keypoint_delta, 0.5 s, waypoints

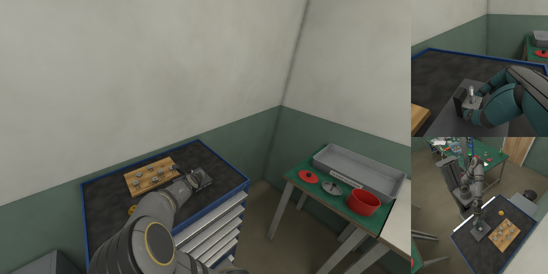R -58 549 538, -41 71 57, 83 3 56, 10, tips 13 24 105, 13 54 105, 6 38 52. Base. Camera 606, 0 53 85, 100 0 0

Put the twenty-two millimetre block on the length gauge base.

R500511500507501506491501495t502518495i502484494m500500501 B500500500
